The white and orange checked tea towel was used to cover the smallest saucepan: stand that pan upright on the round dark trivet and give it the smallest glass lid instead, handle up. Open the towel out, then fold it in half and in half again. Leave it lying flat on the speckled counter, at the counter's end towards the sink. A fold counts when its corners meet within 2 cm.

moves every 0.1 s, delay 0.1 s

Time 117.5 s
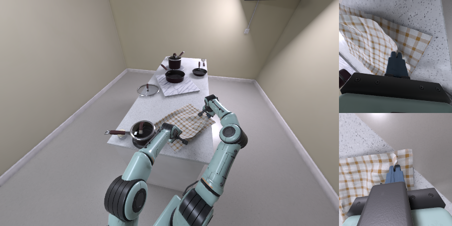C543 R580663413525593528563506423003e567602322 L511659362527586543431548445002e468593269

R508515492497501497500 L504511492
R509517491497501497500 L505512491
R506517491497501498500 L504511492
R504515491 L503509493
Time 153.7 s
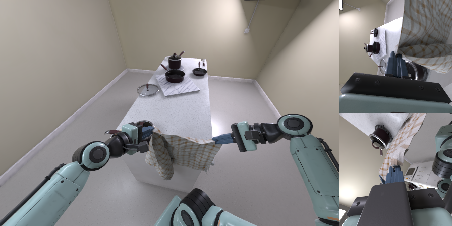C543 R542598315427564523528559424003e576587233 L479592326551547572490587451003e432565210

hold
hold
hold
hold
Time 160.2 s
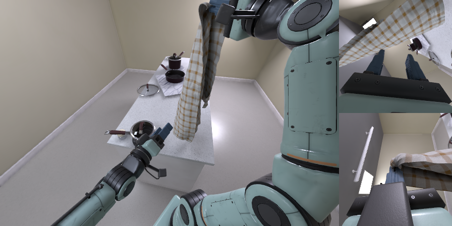C543 R527497358461491592513598515003e548562259 L493591324551509586437572530057e430566210

L494527494514503519500
L494527494514503519500
L495528494513503519500
L495528493513503519503
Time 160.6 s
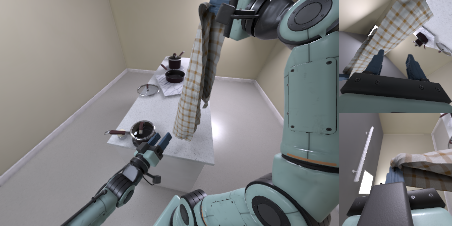C543 R527497358461491592513598515003e548562259 L491600322552506585425550543057e429567211

L495528493513503519500
L495527493514503519500
L495527493513503519500
L495527494513503518500
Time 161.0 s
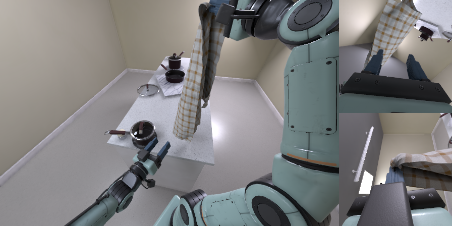C543 R527497358461491592513598515003e548562259 L490610320554504584418524551060e427568214

L495523495511503516500
L496519496509502513500
L498511497
hold
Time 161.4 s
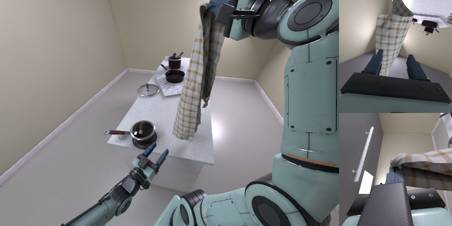C543 R527497358461491592513598515003e548562259 L488617318556504583417502556060e425570217

L500501500501500501500
hold
hold
L500500500
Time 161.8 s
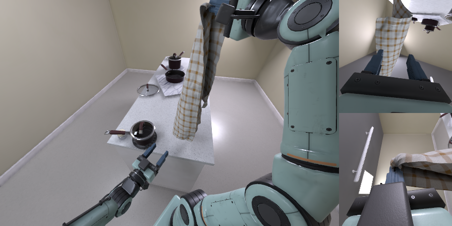C543 R527497358461491592513598515003e548562259 L488618318556503583417500556060e425570218

hold
hold
hold
R501500502500504500500 L502501503500499500500
R501500504501510500500 L505502506500498500500
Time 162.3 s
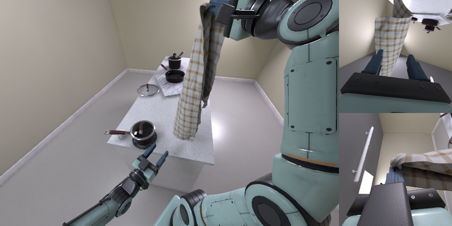C543 R527497358461491592513598515003e548562259 L488618318556503583417500556060e425570218

R502499506502516500500 L508503511500497500500
R502499506502521500500 L509504513500496500500
R503499507502523499500 L510505515500495500500
R503499508502524499500 L511505515500494500500
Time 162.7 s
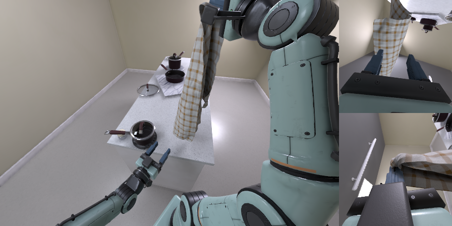C543 R528497360483490598516598513003e538560254 L491619322552503585415500552060e426571224

R503499508503524499500 L511505516500494500500
R503499508503524500500 L512505516500494500500
R503500508503524500500 L511505515499494500500
R503499508503524499500 L511505515500494500500
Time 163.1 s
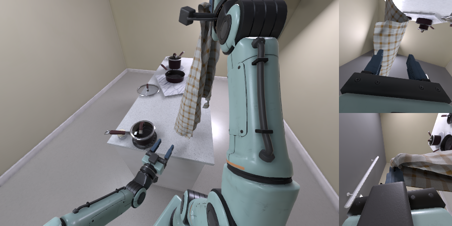C543 R529496363511487599520597511003e520559254 L495621327546503589411500546060e430572231

R503500508502524499500 L511504515500494500500
R503499509502524499500 L512505515500495500500
R503500509502524499500 L512505515500495500500
R504499509503524499500 L511505516500495500500
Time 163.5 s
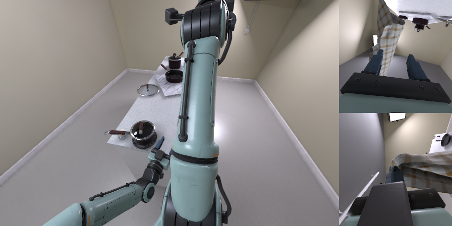C543 R530496366538484591524597507003e503561261 L499622333540503592408500540060e434573238

R503499508503524499500 L512505516500494500500
R503500508503524499500 L512504515500494500500
R503500509502524499500 L512505515500494500500
R503500509502524499500e491512549 L511505515500495500500
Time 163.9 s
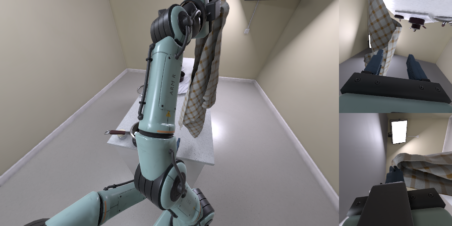C543 R531496369562481576526596503003e491565276 L503624338534503594406500534060e439575244

R503500508502521500500e503508545 L509504513500496500500
R503500506502517500500e514503534 L508504511500496500500
R503499502502511500500e513500520
hold
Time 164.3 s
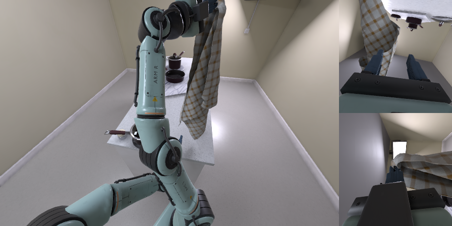C543 R532496371577480561526596499003e493567289 L506626342529503596404500529060e443577248

hold
hold
hold
hold
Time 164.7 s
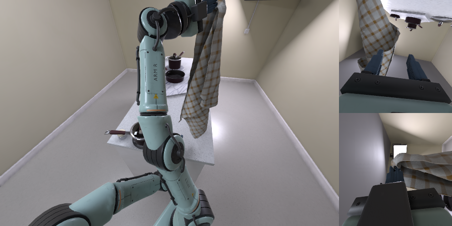C543 R533496371578479560527596499003e494567289 L506626342529503596404500529060e444577249

hold
hold
hold
hold
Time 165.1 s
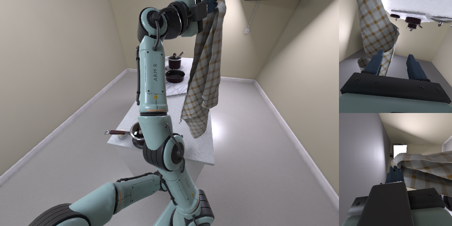C543 R533496371577479560527596499003e494567289 L506626342529503596404500529060e444577249

hold
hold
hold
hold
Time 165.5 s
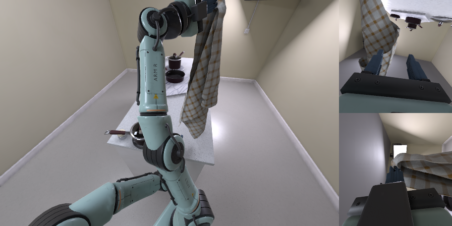C543 R533496371577479560527596499003e494567289 L506625342529503596404500529060e444577249

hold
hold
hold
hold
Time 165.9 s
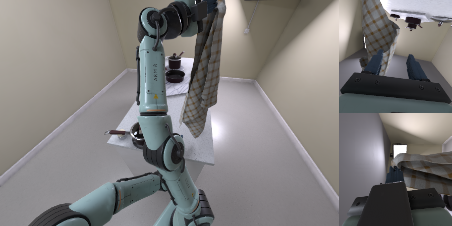C543 R533496371577479560527596499003e494567289 L506625342529503596404500529060e444577249

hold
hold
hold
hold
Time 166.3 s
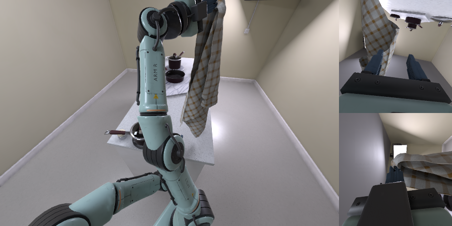C543 R533496371577479560527596499003e494567289 L506626342529503596404500529060e444577249

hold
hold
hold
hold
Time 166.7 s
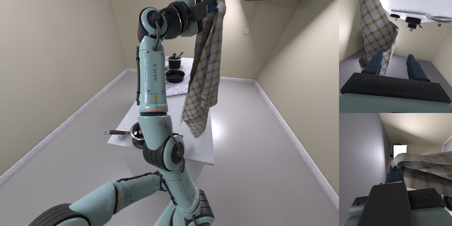C543 R533496371577479560527596499003e494567289 L506626342529503596404500529060e444577249

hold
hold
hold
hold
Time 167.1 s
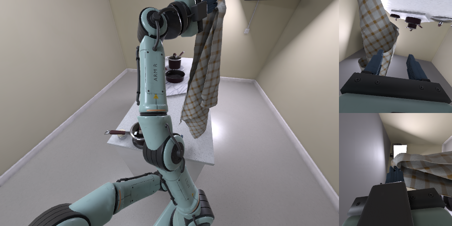C543 R533496371577479560527596499003e494567289 L506626342529503596404500529060e444577249

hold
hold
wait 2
L501502505499500500500
L503504512499500500496
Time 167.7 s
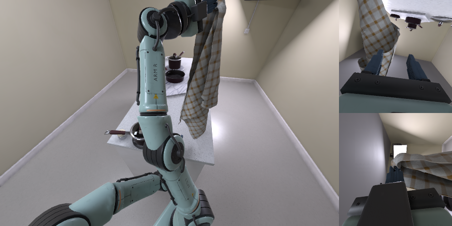C543 R533496371577479560527596499003e494567289 L506626342529503596404500529060e444577249

L507508525
L510512536498500501496
L513515545498500501500
L514515549497500501497
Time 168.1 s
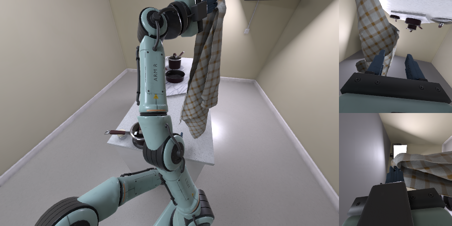C543 R533496371577479560527596499003e494567289 L508628351529505596404500529052e447582256

L514512546
L512507541
L510504535
L509502531500500500497
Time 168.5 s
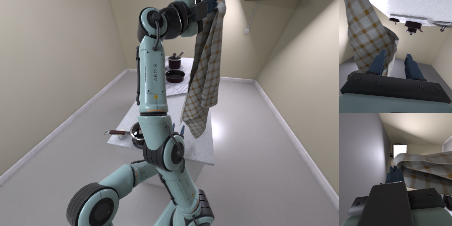C543 R533496371577479560527596499003e494567289 L513632366529507595404500529049e452589264

L508501526
L506500520
L503500512
hold
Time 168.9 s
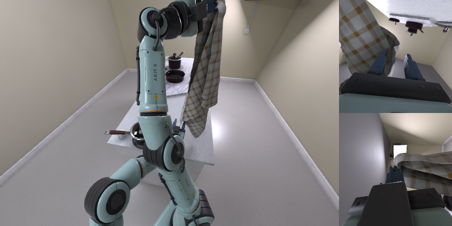C543 R533496371577479560527596499003e494567289 L515632375529507595404500529046e456594268

hold
L500500500500500500477
hold
hold
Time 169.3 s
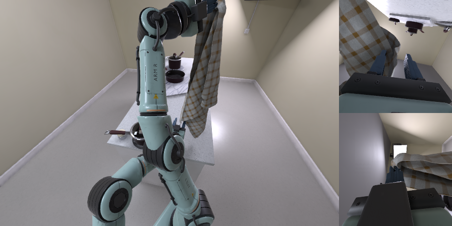C543 R533496371577479560527596499003e494567289 L516632376529507595404500529024e456594268

hold
L500500499500500500477
hold
hold
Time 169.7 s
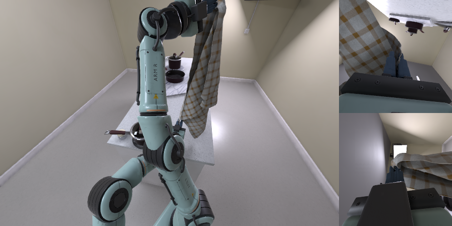C543 R533496371577479560527596499003e494567289 L516633375529507595404500529007e456594268

hold
hold
hold
hold
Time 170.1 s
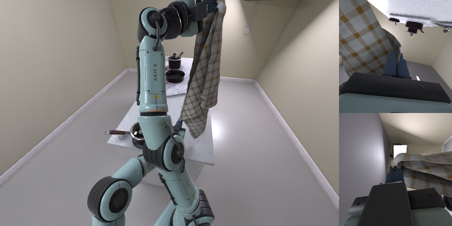C543 R533496371577479560527596499003e494567289 L516632375529507595404500529007e456594268

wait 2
R501503504499497500500 L499498498499500499500
R502507509498494501500 L498496494498501497500
R504515518497488502500e506492479 L497491487495501494500
R506522525496483503500e511489474 L496488482493502492500
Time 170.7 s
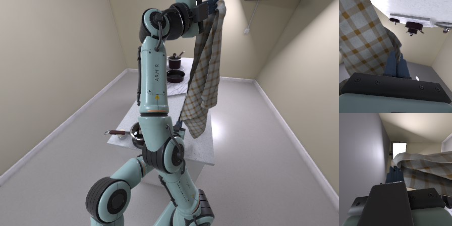C543 R533498373574481565526597499003e494566286 L515631374530508595405504530007e455592267

R507528531495480503500e517488472 L496485478492502490500
R507529532494478503500e521488477 L495485477492502489500
R507530534494478503500e527489482 L496484476491502488500
R507530534494478504500 L495484476491502488500
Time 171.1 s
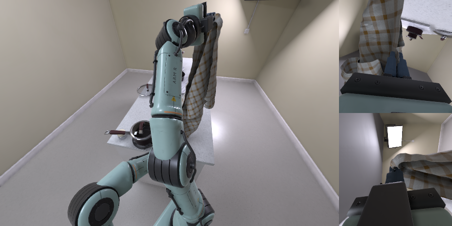C543 R536508384557488582522597499003e501562278 L513626366533513593407518530007e449586261

R507530534494478504500 L496484476491502489500
R507530533494478504500 L495485476491502489500
R507533533493478503500 L496488476490502488500
R505537532492479504500 L497493476490501486500
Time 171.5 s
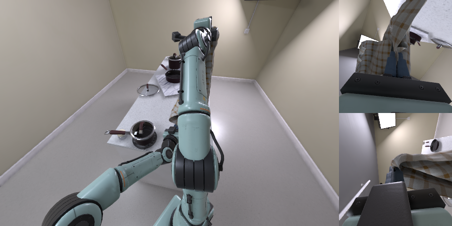C543 R538518395534497594518598497003e515559276 L512621358537519591411534530006e444580253

R501542529490481504500 L499504478489501484500
R498546524488484504500 L501513480489501482500
R495549519486487503500 L502522482488500480500
R494550516485489503500 L503526482488500480500
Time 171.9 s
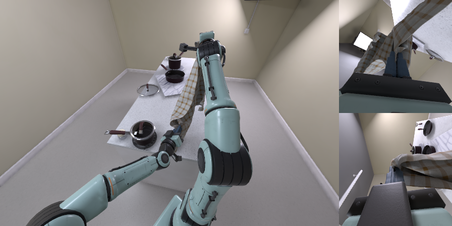C543 R538533404514510598515598487003e528559279 L512624350542523588420555524006e438581251

R494550515485490503500 L504529483488500480500
R495549514485491503500 L505529483488500480500e475527513
R495549515485491503500 L505529483488500480500e475531514
R495550514485491503500 L505529483488500480500
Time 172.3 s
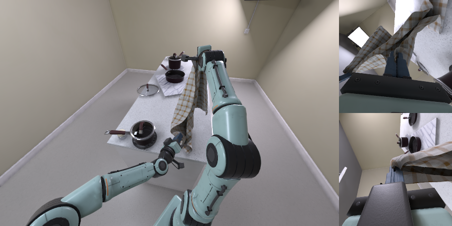C543 R536550409503528596514595472003e533560283 L513634344548525584435575515006e430589255

R494550514485490504500 L504529483488500480500
R493551512485490504500 L505530484488500480500
R487553508483490505500 L506532484489500481500
R481556502482491505500 L508534485489500482500
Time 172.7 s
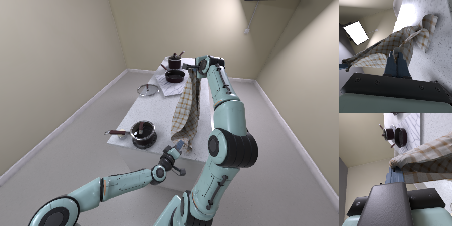C543 R534568414490545589514589457003e536562289 L515644339553525581454589503006e422601259

R474558495480492506500 L509535487491499483500
R470557490480493507500 L510535488492499485500
R468554488481494507500 L511534489493500486500
R470548488483495506500 L510531491494500488500
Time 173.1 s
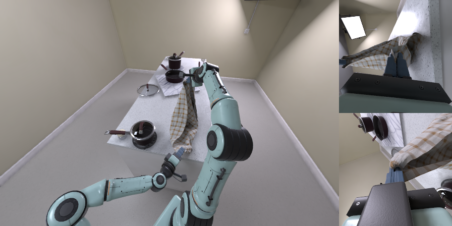C543 R525587411479562575512578439003e536564293 L518656334557523579472596493006e418618264

R476538490486496505500 L507525493495500491500
R484526493490497503500 L505517495497500494500
R492513496 L503509497498500497500
R497506498
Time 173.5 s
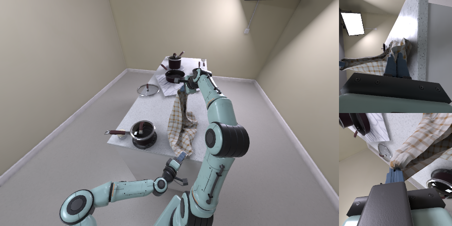C543 R518598409473570565511570429003e536565296 L520663332559521578480597489006e417628266

hold
hold
hold
hold
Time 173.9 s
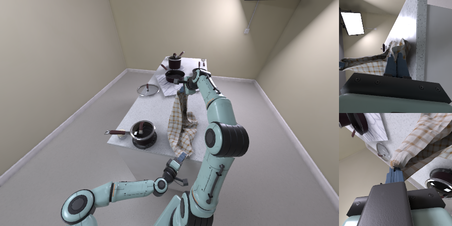C543 R518598408473571565511570429003e536565296 L520663332559521578480597488006e417628266

hold
hold
hold
hold
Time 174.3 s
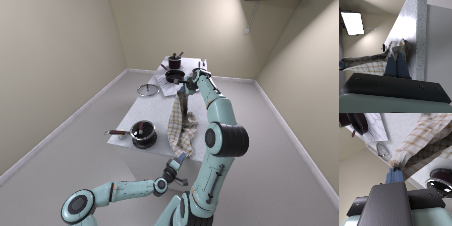C543 R518598408473571565511570429003e536565296 L520663332559521578480597488006e417628266

hold
hold
hold
hold
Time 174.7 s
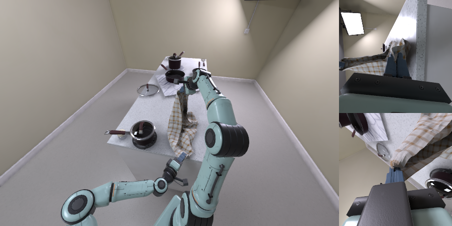C543 R518598408473571565511570429003e536565296 L520663332559521578480597488006e417628266

hold
hold
hold
hold
Re496500501
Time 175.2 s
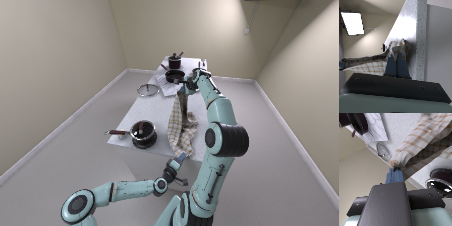C543 R518598408473571565511570429003e536565296 L520663332559521578480597488006e417628266

hold
hold
hold
Re495499500
